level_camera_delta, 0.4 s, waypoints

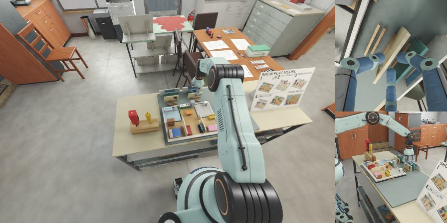R 224 699 659, 0 100 0, -18 0 98, 25, tips 0 -21 146, 18 10 147, -18 10 146. Base. Camera 774, 0 83 56, 100 0 0

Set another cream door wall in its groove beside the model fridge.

R500500500500500500492t500504500i496498500m504498500
